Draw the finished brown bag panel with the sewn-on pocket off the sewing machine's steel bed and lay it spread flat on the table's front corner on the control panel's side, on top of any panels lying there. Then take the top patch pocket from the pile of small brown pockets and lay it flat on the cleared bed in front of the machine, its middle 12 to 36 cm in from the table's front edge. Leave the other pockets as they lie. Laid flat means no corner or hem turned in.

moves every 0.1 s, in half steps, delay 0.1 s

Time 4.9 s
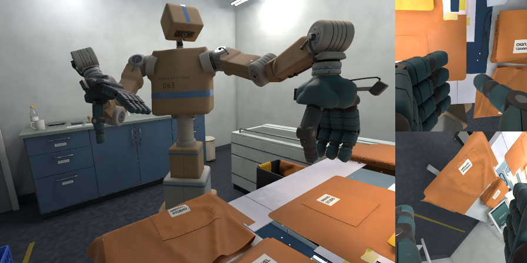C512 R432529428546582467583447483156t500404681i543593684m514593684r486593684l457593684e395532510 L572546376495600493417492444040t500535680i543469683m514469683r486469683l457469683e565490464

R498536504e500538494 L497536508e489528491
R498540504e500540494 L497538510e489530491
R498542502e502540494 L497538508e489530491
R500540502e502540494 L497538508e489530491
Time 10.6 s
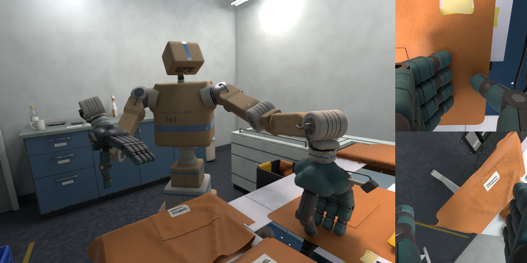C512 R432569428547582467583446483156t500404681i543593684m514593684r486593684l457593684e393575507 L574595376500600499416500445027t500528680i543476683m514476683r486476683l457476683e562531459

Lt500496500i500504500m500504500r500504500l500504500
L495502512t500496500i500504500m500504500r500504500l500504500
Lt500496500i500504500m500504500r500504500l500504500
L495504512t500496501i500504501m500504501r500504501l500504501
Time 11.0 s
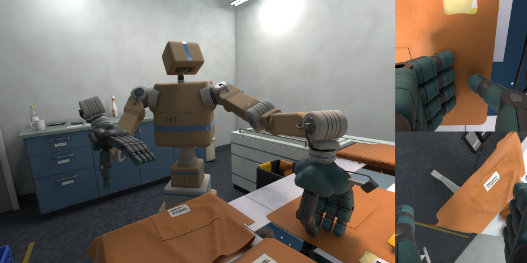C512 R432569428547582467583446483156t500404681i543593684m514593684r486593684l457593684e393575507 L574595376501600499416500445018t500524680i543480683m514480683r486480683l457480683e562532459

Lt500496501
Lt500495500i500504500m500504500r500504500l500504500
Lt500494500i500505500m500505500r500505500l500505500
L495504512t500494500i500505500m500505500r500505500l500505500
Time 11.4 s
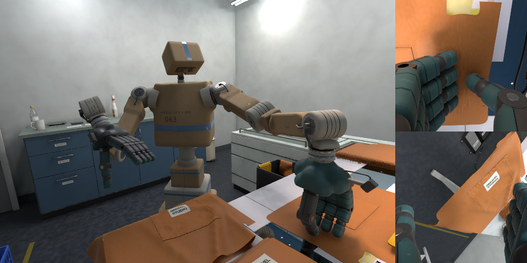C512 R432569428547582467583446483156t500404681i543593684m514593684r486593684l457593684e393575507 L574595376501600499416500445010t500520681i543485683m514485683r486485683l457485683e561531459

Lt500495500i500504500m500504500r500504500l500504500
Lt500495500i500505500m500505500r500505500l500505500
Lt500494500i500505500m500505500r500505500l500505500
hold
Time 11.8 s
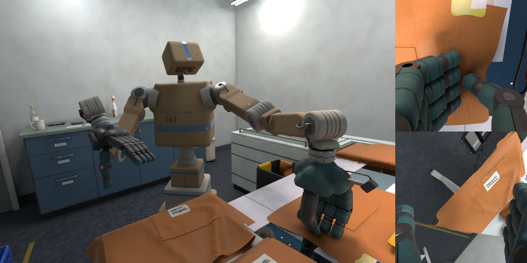C512 R432569428547582467583446483156t500404681i543593684m514593684r486593684l457593684e393575507 L574595376500600499416500445000t500515681i543490683m514490683r486490683l457490683e561531459

Lt500494500i500505500m500505500r500505500l500505500
Lt500494500i500504500m500504500r500504500l500504500
Lt500497499i500501500m500501500r500501500l500501500
L497504512t500491496i500503499m500503499r500503499l500503499
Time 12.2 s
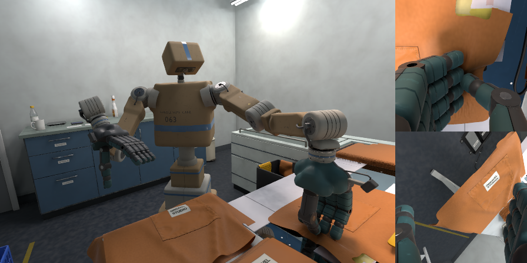C512 R432569428547582467583446483156t500404681i543593684m514593684r486593684l457593684e393575507 L574595376500600499416499446000t500512681i543494684m514494684r486494684l457494684e561531459

Lt500482492i500508497m500508497r500508497l500508497
Lt500476487i500511495m500511495r500511495l500511495
hold
hold
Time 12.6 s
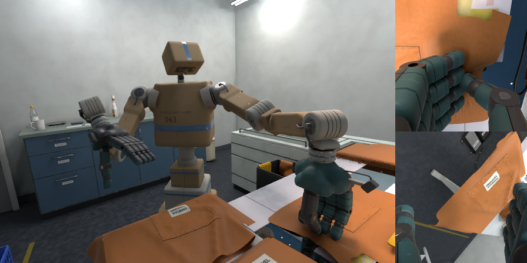C512 R432569428547582467583446483156t500404681i543593684m514593684r486593684l457593684e393575507 L574595375500600499416500445000t500509680i543495683m514495683r486495683l457495683e561531459

L495502514i500509496m500509496r500509496l500509496
hold
L497494508500500500500
L493488514496502500500
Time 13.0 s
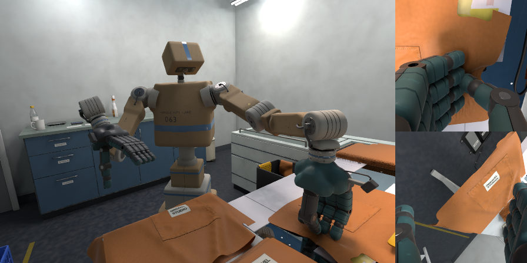C512 R432569428547582467583446483156t500404681i543593684m514593684r486593684l457593684e393575507 L574595375500600499416500446000t500509680i543495683m514495683r486495683l457495683e561531459

L486480523492504497500
L484470531486506497500
L478456530482508497500
L478452530482508495500
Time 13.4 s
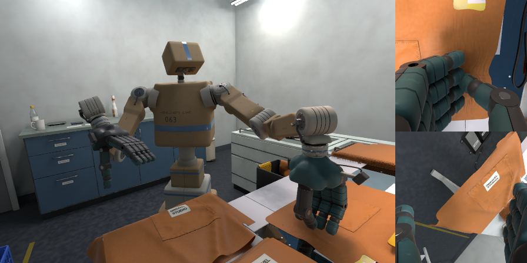C512 R432569428547582467583446483156t500404681i543593684m514593684r486593684l457593684e393575507 L572591379502600491414497449000t500509680i543495683m514495683r486495683l457495683e571545467

L478458526484508495500t500501500i500497500m500497500r500497500l500497500
L484468521490506497500
L491480511496504500500t500499500i500499500m500499500r500499500l500499500
Lt500489495i500505498m500505498r500505498l500505498
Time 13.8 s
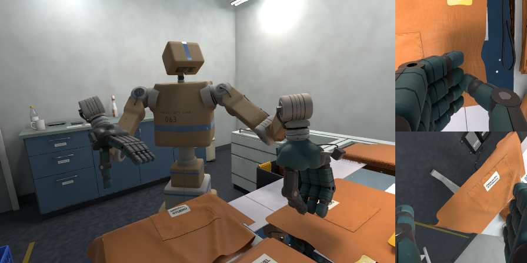C512 R432569428547582467583446483156t500404681i543593684m514593684r486593684l457593684e393575507 L568583383505598481412496453000t500510680i543493683m514493683r486493683l457493683e575550472

Lt500490495i500504498m500504498r500504498l500504498
Lt500496498i500502499m500502499r500502499l500502499
Lt500499500i500501500m500501500r500501500l500501500
Lt500500499i500500501m500499500r500499500l500500501
L500494504t500499500i500501500l500501500
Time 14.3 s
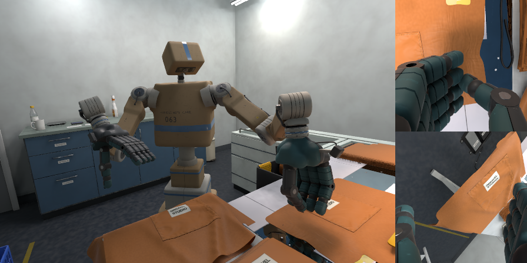C512 R432569428547582467583446483156t500404681i543593684m514593684r486593684l457593684e393575507 L568583383505598481411495454000t500510680i543493683m514493683r486493683l457493683e575549472

L498490506t500499500i500501500l500501500
hold
hold
hold
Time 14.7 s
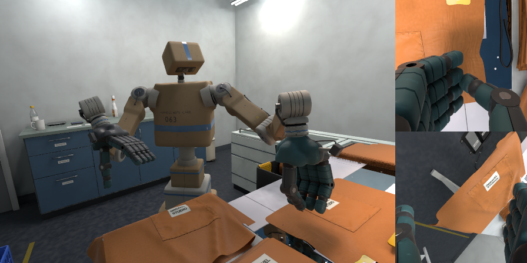C512 R432569428547582467583446483156t500404681i543593684m514593684r486593684l457593684e393575507 L568582384505598481411495454000t500510680i543493684m514493684r486493684l457493684e576549472

hold
hold
hold
Lm500501500r500501500
hold
hold
Ll500500499
Lt500499500i500500499
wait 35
L502498500500498500500t500500499m500499500r500499500
L504502496502498502500t500507500i500492500m500492500r500492500l500492500
L507508492506496502500t500516500i500482500m500489500r500489500l500482500
L509510491510496503500t500521500i500485499m500483500r500483500l500485499
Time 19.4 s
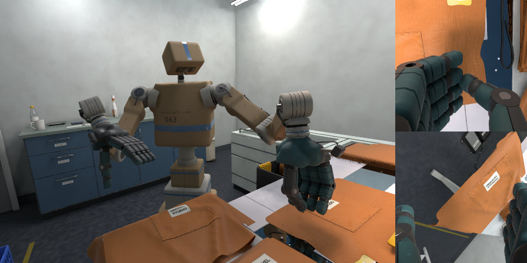C512 R432569428547582467583446483156t500404681i543593684m514593684r486593684l457593684e393575507 L569583383504598482412495453000t500513680i543489683m514489683r486489683l457489683e574548470

L511512489510494503500t500520500i500485500m500485500r500485500l500485500
L511512489510494503500i500488500m500488500r500488500l500488500
L511512489510494503500
L511512489508496503500
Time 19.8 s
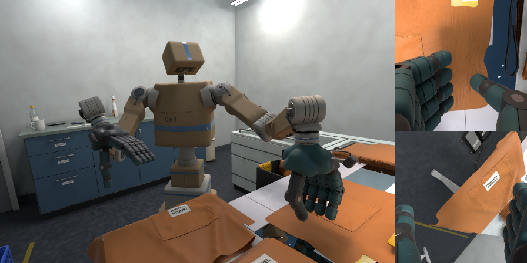C512 R432569428547582467583446483156t500404681i543593684m514593684r486593684l457593684e393575507 L571587379502600491414497449035t500532681i543471683m514471683r486471683l457471683e569542465

L511512489508496503500t500502500
L511510493508496503500
L506506496502496504500
L504502500496496506500
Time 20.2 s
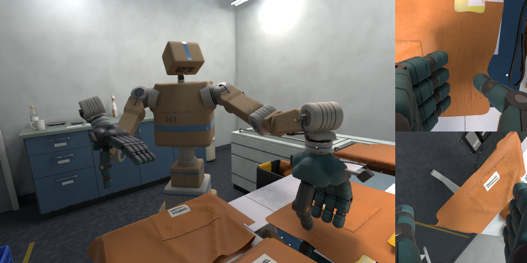C512 R432569428547582467583446483156t500404681i543593684m514593684r486593684l457593684e393575507 L574591376499600498416498446040t500534681i543469684m514469684r486469684l457469684e564533461

L504498504
hold
hold
hold
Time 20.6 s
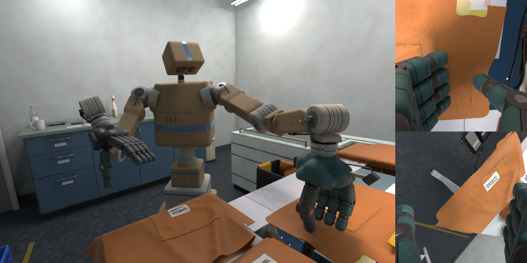C512 R432569428547582467583446483156t500404681i543593684m514593684r486593684l457593684e393575507 L574591376497600496416495445040t500534681i543469684m514469684r486469684l457469684e566534461

hold
L497496508
L497498510
hold
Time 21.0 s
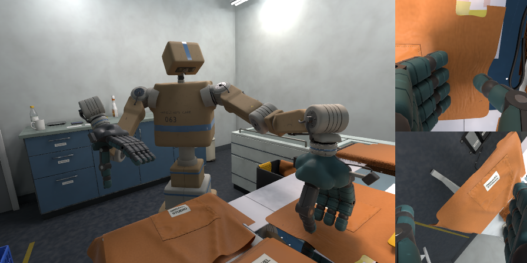C512 R432569428547582467583446483156t500404681i543593684m514593684r486593684l457593684e393575507 L574591376497600496416495445040t500534681i543469684m514469684r486469684l457469684e566535461

hold
hold
hold
L497496508502500498500
L497498508506500496500
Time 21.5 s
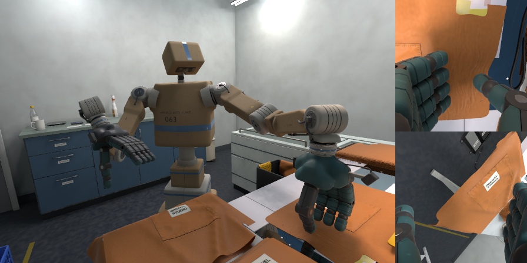C512 R432569428547582467583446483156t500404681i543593684m514593684r486593684l457593684e393575507 L574592376498600496416496445040t500534681i543469684m514469684r486469684l457469684e565534461

L496498506506500496500
L495498508504500496500
L495502510
L497504510
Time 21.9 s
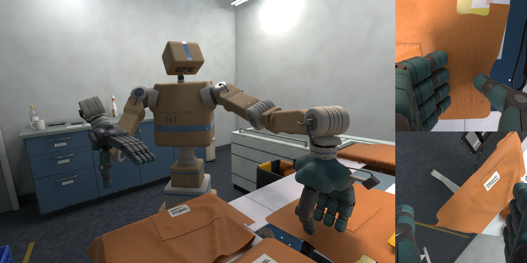C512 R432569428547582467583446483156t500404681i543593684m514593684r486593684l457593684e393575507 L574593376500600500416500445040t500534681i543469684m514469684r486469684l457469684e561530459

L497504510
L497504510
L495506510
L495504510
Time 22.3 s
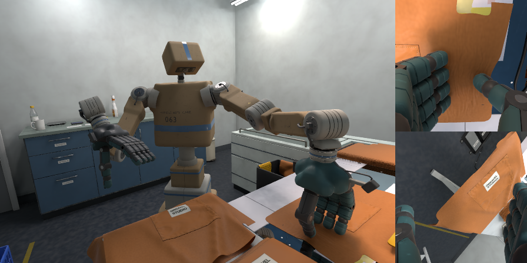C512 R432569428547582467583446483156t500404681i543593684m514593684r486593684l457593684e393575507 L574595376500600500416500445040t500534681i543469683m514469683r486469683l457469683e561530459

L497494512
L497494512
hold
hold
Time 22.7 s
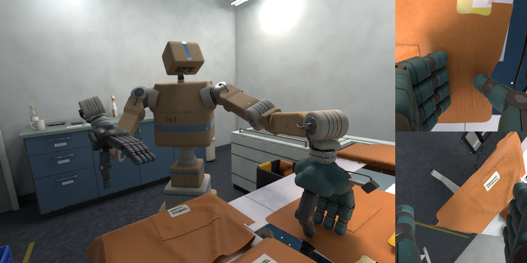C512 R432569428547582467583446483156t500404681i543593684m514593684r486593684l457593684e393575507 L574595376500600500416500445040t500534681i543469683m514469683r486469683l457469683e561530459

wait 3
L497498512
L497500512
L495502510
L495504510
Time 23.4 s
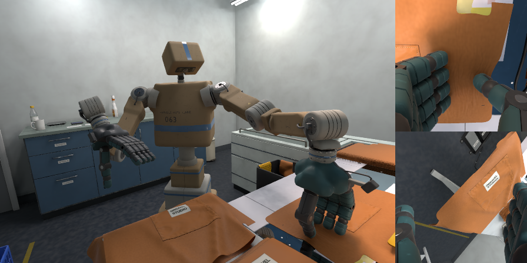C512 R432569428547582467583446483156t500404681i543593684m514593684r486593684l457593684e393575507 L574595376500600500416500445040t500534681i543469683m514469683r486469683l457469683e561530459

Li500499500
hold
hold
hold
L497504514500502500500
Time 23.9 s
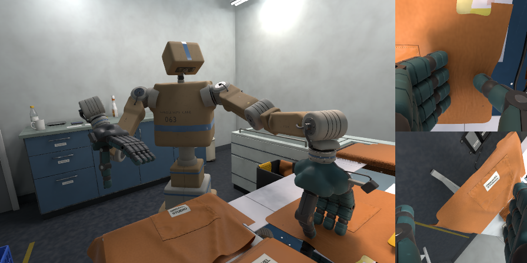C512 R432569428547582467583446483156t500404681i543593684m514593684r486593684l457593684e393575507 L574595376501600500416500445040t500534681i543469683m514469683r486469683l457469683e561530458

L497504514500502498500
L497504512
L497506512t500501500i500499501
hold
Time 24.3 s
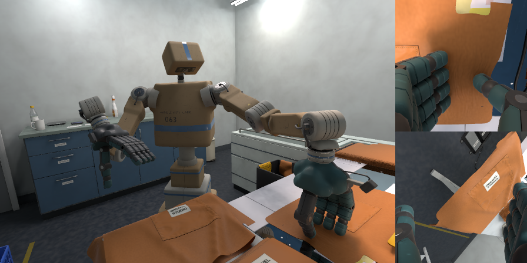C512 R432569428547582467583446483156t500404681i543593684m514593684r486593684l457593684e393575507 L574595376501600499416501446039t500534680i543469683m514469683r486469683l457469683e561531459

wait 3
Lt500498500i500503500m500503500r500503500l500503500
Lt500496500i500505500m500505500r500505500l500505500
hold
L497508512t500496500i500505500m500505500r500505500l500505500
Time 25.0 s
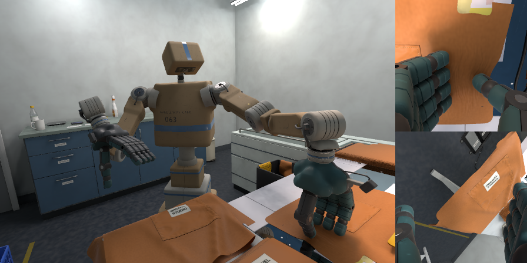C512 R432569428547582467583446483156t500404681i543593684m514593684r486593684l457593684e393575507 L574595376502600499416501446034t500532680i543472683m514472683r486472683l457472683e561531459

Lt500496500i500505500m500505500r500505500l500505500
L497506512t500496500
Lt500496500i500504500m500504500r500504500l500504500
Lt500496500i500504500m500504500r500504500l500504500
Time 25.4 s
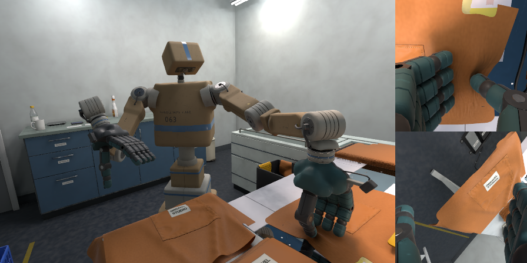C512 R432569428547582467583446483156t500404681i543593684m514593684r486593684l457593684e393575507 L574595376502600499416501446025t500528680i543477683m514477683r486477683l457477683e561531459

Li500504500m500504500r500504500l500504500
Lt500496500i500504500m500504500r500504500l500504500
Li500504500m500504500r500504500l500504500
Li500504500m500504500r500504500l500504500
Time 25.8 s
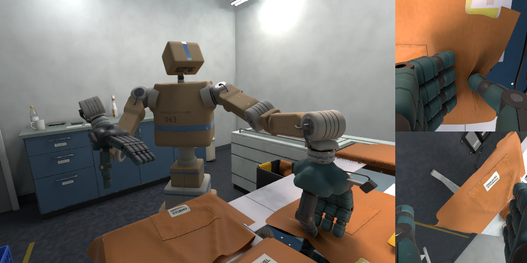C512 R432569428547582467583446483156t500404681i543593684m514593684r486593684l457593684e393575507 L574595376502600499416501446018t500525680i543482683m514482683r486482683l457482683e561531459

L497508512t500497500i500504500m500504500r500504500l500504500
Lt500497501i500504501m500504501r500504501l500504501
L497506512t500497501i500504501m500504501r500504501l500504501
Lt500497500i500504500m500504500r500504500l500504500
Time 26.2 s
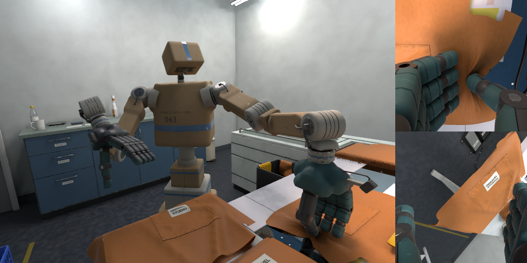C512 R432569428547582467583446483156t500404681i543593684m514593684r486593684l457593684e393575507 L574595376502600499416501446010t500522680i543486684m514486684r486486684l457486684e561531459

Lt500496500i500505500m500505500r500505500l500505500
Lt500496500i500505500m500505500r500505500l500505500
Lt500496500i500505500m500505500r500505500l500505500
L497506512t500496500i500505500m500505500r500505500l500505500
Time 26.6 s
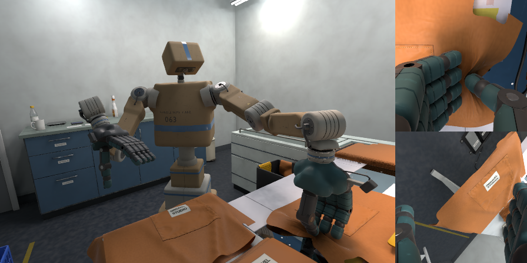C512 R432569428547582467583446483156t500404681i543593684m514593684r486593684l457593684e393575507 L574595376502600499416501446003t500520680i543492684m514492684r486492684l457492684e561531459

Lt500501500i500505500m500505500r500505500l500505500
Lt500494498i500502499m500502499r500502499l500502499
Lt500485494i500505497m500505497r500505497l500505497
Lt500477490i500508496m500508496r500508496l500508496
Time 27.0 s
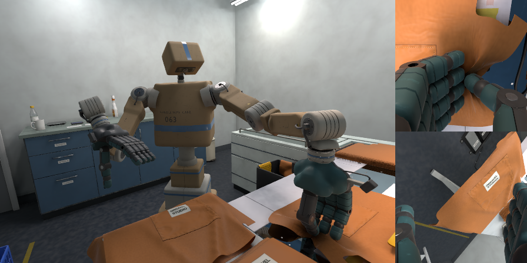C512 R432569428547582467583446483156t500404681i543593684m514593684r486593684l457593684e393575507 L574595376502600499416501446000t500517679i543495683m514495683r486495683l457495683e561531459

Lt500479490
Lt500481491
hold
hold
